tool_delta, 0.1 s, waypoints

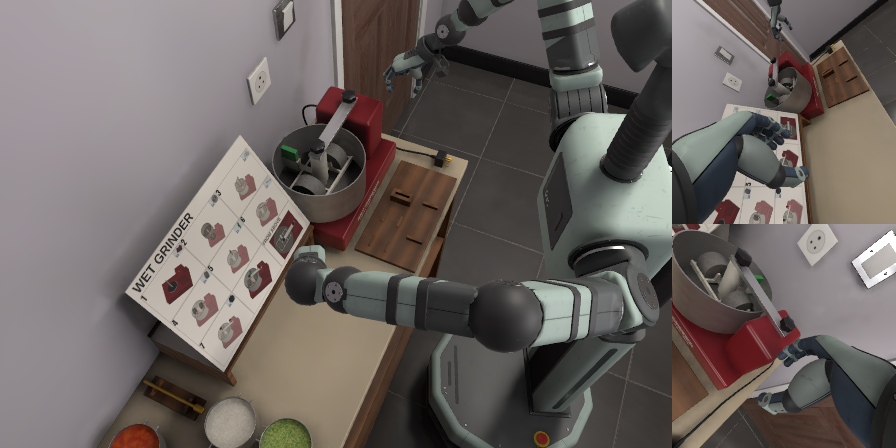R 135 1014 1080, 1 100 -3, -97 2 23, 51, tips 13 7 104, 20 71 105, 5 71 105, -8 34 55. L -69 938 498, -1 100 0, 9 0 -100, 45, tips 12 -11 104, 18 -68 105, 3 -68 105, -10 -69 102. Base. Camera 2085, -3 83 55, 100 4 0

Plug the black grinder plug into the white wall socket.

R497470514505509482499t500500500i500500500m500500500r500500499 L500500500500500500501t500500500i500500500m501500500r500500500 B499500500
